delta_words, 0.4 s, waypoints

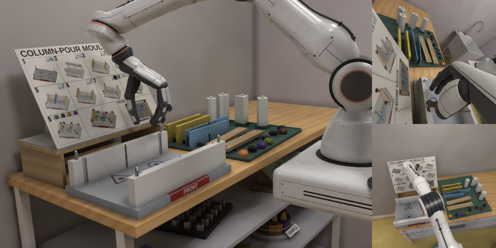R -134 278 1244, -13 99 -2, 97 13 21, 30, tips 21 41 176, 30 92 178, 6 92 178, -17 93 173, -39 95 156. Base. Camera 426, -1 23 97, 100 4 0

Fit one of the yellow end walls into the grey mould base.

R right 26 up 3 away 53 ccw 26 open 1t500500500i500500500m500500500r500500500l500500500 B500500500
